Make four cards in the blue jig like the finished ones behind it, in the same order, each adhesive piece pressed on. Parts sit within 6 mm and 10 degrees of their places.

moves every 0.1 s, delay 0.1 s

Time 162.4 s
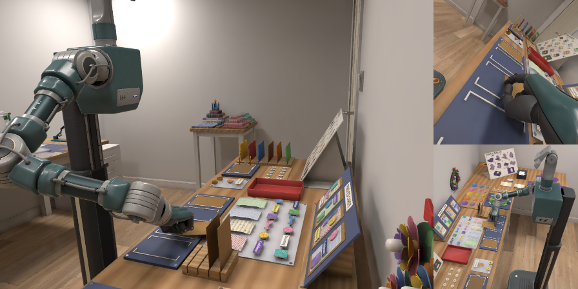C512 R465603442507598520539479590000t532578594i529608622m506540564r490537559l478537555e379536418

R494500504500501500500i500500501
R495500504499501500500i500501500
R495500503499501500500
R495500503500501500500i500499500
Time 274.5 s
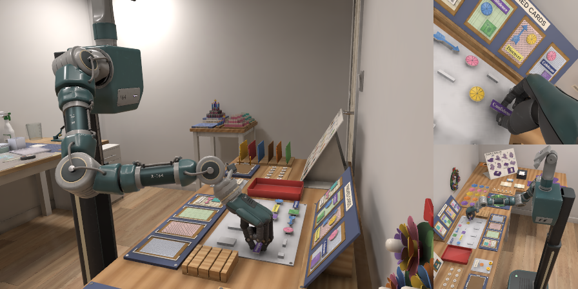C512 R520600426503600498594497465004t515532624i516559625m506543573r490540565l479539559e412552434

R499498501t501509497i501490497m500500497r500500497l501500497
R499495502i501492498m500500497r500500497
R497487505m500500497r500500497l501500498
R494480510m500500497r500500497l500500498
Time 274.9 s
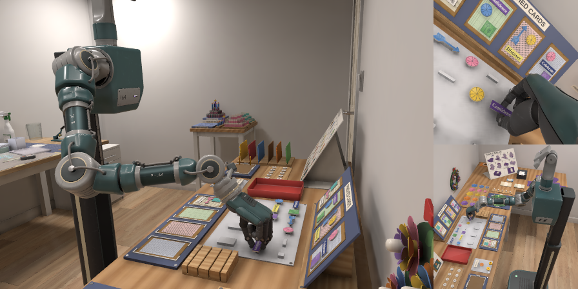C512 R519596427503600498594497465004t515532624i516558626m506544569r490540561l479539556e412552434

R484485525
R475494539m500500497r500500497l500500498
R470500547
R471500548t501509498m500500497r500501498l500501498e477510511
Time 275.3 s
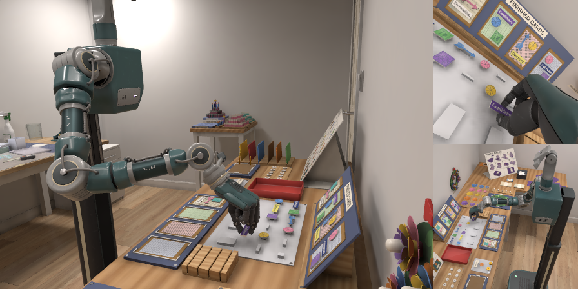C512 R508593443503600498594496465004t515532624i516558626m506544566r490540558l479540553e403555436

R471500548
R471500548m500501497r499501499l500501499
R470501548
R470501548r500501499l500501499
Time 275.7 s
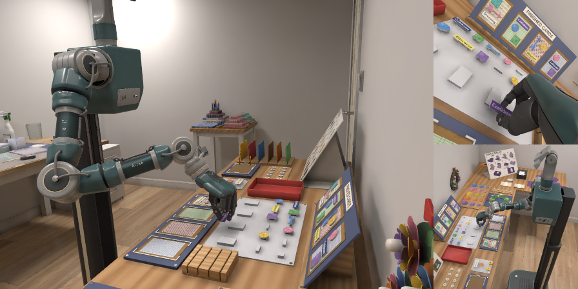C512 R494593463503600498594496465004t515532624i516559626m506545563r490541557l478541552e393560443

R472501545
R476503541
R484509527r499501499e489503511
R492514513
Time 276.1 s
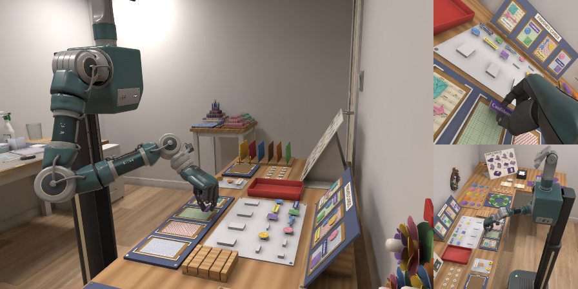C512 R485595476503600498594496465004t515532624i516559626m506545563r490542556l478541551e386563451

R497511503
hold
R500500501
hold
